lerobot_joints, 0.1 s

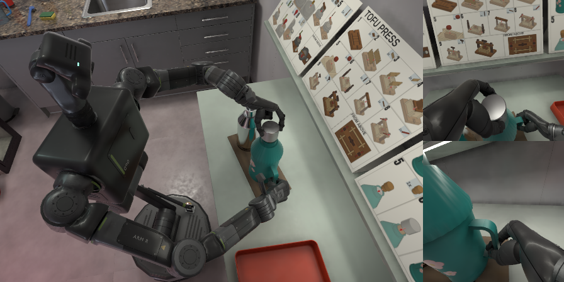R joints 62 10 -88 56 -77 21 -162, 550 121 891, -24 66 -71, 94 35 0, 0, tips 14 43 124, 24 47 124, 6 50 124, -10 40 62, -21 40 56. L joints 56 47 -41 120 42 -90 91, 508 195 1133, 26 -43 -86, -86 -51 0, 54, tips 15 -12 125, 24 -80 125, 6 -82 125, -10 -40 58, -21 -40 52. Torso joints 386. Base. Camera 444 -368 1849, -15 56 -82, 98 17 -7
{"right_j1.pos": 62.4, "right_j2.pos": 9.9, "right_j3.pos": -88.1, "right_j4.pos": 56.1, "right_j5.pos": -77.2, "right_j6.pos": 21.3, "right_j7.pos": -162.0, "right_grip.pos": 0, "right_thumb_x.pos": 14.1, "right_thumb_y.pos": 42.7, "right_thumb_z.pos": 123.8, "right_index_x.pos": 23.6, "right_index_y.pos": 46.8, "right_index_z.pos": 124.4, "right_middle_x.pos": 6.5, "right_middle_y.pos": 50.1, "right_middle_z.pos": 124.4, "right_ring_x.pos": -9.9, "right_ring_y.pos": 40.2, "right_ring_z.pos": 62.3, "right_little_x.pos": -20.8, "right_little_y.pos": 39.9, "right_little_z.pos": 55.5, "left_j1.pos": 55.6, "left_j2.pos": 46.8, "left_j3.pos": -40.7, "left_j4.pos": 119.8, "left_j5.pos": 41.9, "left_j6.pos": -90.4, "left_j7.pos": 90.7, "left_grip.pos": 56, "left_thumb_x.pos": 15.1, "left_thumb_y.pos": -12.2, "left_thumb_z.pos": 124.6, "left_index_x.pos": 23.9, "left_index_y.pos": -80.3, "left_index_z.pos": 125.5, "left_middle_x.pos": 6.2, "left_middle_y.pos": -82.5, "left_middle_z.pos": 125.0, "left_ring_x.pos": -9.5, "left_ring_y.pos": -40.5, "left_ring_z.pos": 57.6, "left_little_x.pos": -21.3, "left_little_y.pos": -40.1, "left_little_z.pos": 52.0, "t1.pos": 385.7, "forward.pos": 0.0, "left.pos": 0.0, "turn_left.pos": 0.0}

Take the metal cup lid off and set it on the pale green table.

{"right_j1.pos": 62.6, "right_j2.pos": 10.1, "right_j3.pos": -88.4, "right_j4.pos": 56.4, "right_j5.pos": -77.4, "right_j6.pos": 21.3, "right_j7.pos": -161.5, "right_grip.pos": 0, "right_thumb_x.pos": 18.7, "right_thumb_y.pos": 71.7, "right_thumb_z.pos": 108.8, "right_index_x.pos": 19.1, "right_index_y.pos": 35.0, "right_index_z.pos": 118.5, "right_middle_x.pos": 4.7, "right_middle_y.pos": 37.1, "right_middle_z.pos": 117.4, "right_ring_x.pos": -9.9, "right_ring_y.pos": 40.2, "right_ring_z.pos": 59.3, "right_little_x.pos": -20.1, "right_little_y.pos": 40.1, "right_little_z.pos": 54.2, "left_j1.pos": 58.0, "left_j2.pos": 46.1, "left_j3.pos": -39.9, "left_j4.pos": 119.3, "left_j5.pos": 43.7, "left_j6.pos": -92.6, "left_j7.pos": 90.0, "left_grip.pos": 41, "left_thumb_x.pos": 17.5, "left_thumb_y.pos": -44.4, "left_thumb_z.pos": 117.4, "left_index_x.pos": 22.1, "left_index_y.pos": -63.6, "left_index_z.pos": 123.1, "left_middle_x.pos": 6.0, "left_middle_y.pos": -65.4, "left_middle_z.pos": 121.1, "left_ring_x.pos": -10.5, "left_ring_y.pos": -41.3, "left_ring_z.pos": 56.7, "left_little_x.pos": -21.0, "left_little_y.pos": -40.2, "left_little_z.pos": 51.9, "t1.pos": 385.6, "forward.pos": 0.1, "left.pos": -0.1, "turn_left.pos": 0.0}
